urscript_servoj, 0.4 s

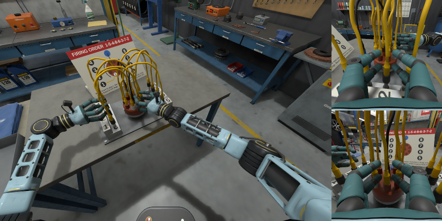R joints 46 16 -69 78 42 2 97, 592 131 159, 57 82 -2, 82 -57 -2, 22, tips 18 -19 131, 19 19 131, -19 19 131, -19 -19 131. L joints 0 34 11 91 117 -62 11, 533 284 163, 60 -80 -4, -80 -60 2, 22, tips 19 19 131, 19 -19 131, -19 -19 131, -19 19 131. Torso joints 754. Base. Head 0 49. Camera 132 2 591, 66 0 -75, 0 -100 0
servoj([0.8042, 0.2811, -1.1980, 1.3599, 0.7404, 0.0389, 1.6871]) # right
rq_move(205) # right
set_thumb([0.018, -0.019, 0.131]) # right
set_index([0.019, 0.019, 0.131]) # right
set_middle([-0.019, 0.019, 0.131]) # right
set_ring([-0.019, -0.019, 0.131]) # right
servoj([0.0062, 0.5981, 0.1963, 1.5827, 2.0438, -1.0892, 0.1843]) # left
rq_move(205) # left
set_thumb([0.019, 0.019, 0.131]) # left
set_index([0.019, -0.019, 0.131]) # left
set_middle([-0.019, -0.019, 0.131]) # left
set_ring([-0.019, 0.019, 0.131]) # left
set_torso([0.754])
set_base([0.000, 0.000, 0.0000])
set_head([-0.0017, 0.8508])

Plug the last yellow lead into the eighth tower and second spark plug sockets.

servoj([0.6892, 0.4434, -1.0968, 1.6157, 0.7239, -0.0465, 1.6671]) # right
set_index([0.019, 0.020, 0.131]) # right
servoj([-0.1053, 0.6599, 0.3275, 1.6194, 2.1283, -1.1609, 0.1850]) # left
rq_move(208) # left
set_torso([0.755])
set_base([0.000, 0.000, 0.0003])
